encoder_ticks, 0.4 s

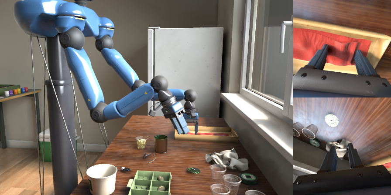R joints 8 16 108 4 -96 -47, 598 -276 900, 46 0 -89, -57 76 -30, 31. L joints -14 36 55 0 -92 106, 626 74 770, 0 0 -100, -100 -3 0, 68. Torso joints 627. Base. Camera 619 -1282 1215, -17 97 -17, 98 17 0
2142,2228,3275,2093,952,1513,31,1883,2462,2677,2049,1005,3259,68,627,0,0,2048

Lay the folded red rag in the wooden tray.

2142,2228,3274,2093,952,1513,31,1890,2469,2741,2043,957,3252,36,627,0,0,2048
